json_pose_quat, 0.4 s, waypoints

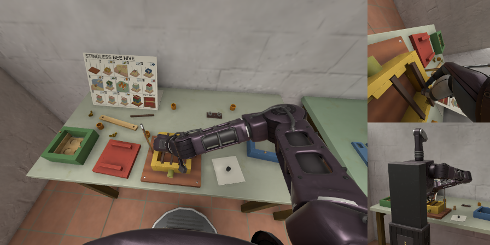R 399 109 104, 48 -1 -88, 1 100 0, 0, tips 13 30 105, 13 48 106, 6 37 56, -8 35 50, -18 34 45. Base. Camera 125 5 643, 60 5 -80, 8 -100 0
{"arm": {"position": [0.399, 0.109, 0.104], "rotation": [0.250, 0.005, 0.968, -0.003], "gripper": 0.000, "thumb": [0.013, 0.030, 0.105], "index": [0.013, 0.048, 0.106], "middle": [0.006, 0.037, 0.056], "ring": [-0.008, 0.035, 0.050], "little": [-0.018, 0.034, 0.045]}, "base": [0.000, 0.000, 0.000]}

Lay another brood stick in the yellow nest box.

{"arm": {"position": [0.399, 0.110, 0.099], "rotation": [0.253, -0.008, 0.967, 0.002], "gripper": 0.001, "thumb": [0.014, 0.037, 0.103], "index": [0.014, 0.043, 0.105], "middle": [0.006, 0.037, 0.057], "little": [-0.018, 0.034, 0.046]}}
